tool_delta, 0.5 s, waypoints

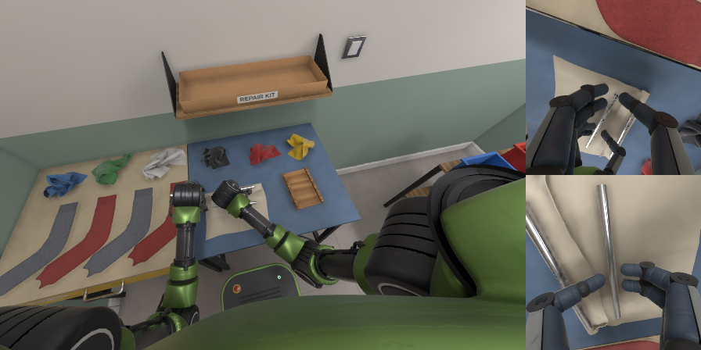R -128 804 342, 1 100 -3, 8 -3 -100, 18, tips 0 -18 129, 12 17 131, -12 17 131. L -256 741 311, 0 100 0, -43 0 90, 14, tips 0 16 145, 12 -15 146, -12 -15 147. Base. Camera 1604, 0 85 53, 100 0 0

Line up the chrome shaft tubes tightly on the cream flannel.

R499499518500500500501t500500500i500500500m500500500 L500500500t500500500i500499500m500500499 B500500500
